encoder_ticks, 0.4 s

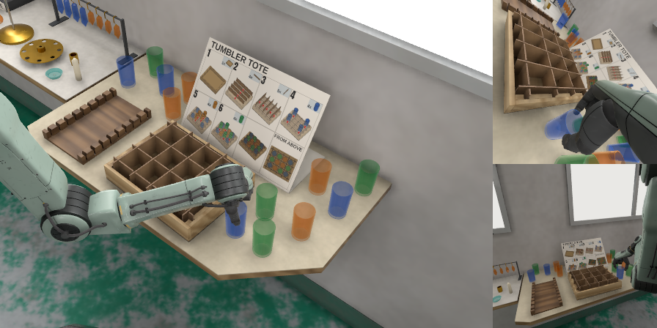R joints 44 12 95 36 -93 -81, 518 -257 94, 11 -13 -99, 76 65 0, 30, tips 19 21 149, 19 89 150, 8 52 82, -13 48 73. Torso joints 752. Base. Camera -168 -810 1160, 55 43 -72, 64 -77 3
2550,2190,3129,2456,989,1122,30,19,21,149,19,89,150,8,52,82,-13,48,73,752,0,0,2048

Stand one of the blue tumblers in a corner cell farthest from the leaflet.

2550,2205,3190,2461,928,1167,16,20,34,147,21,75,148,8,52,78,-13,50,69,752,0,0,2048
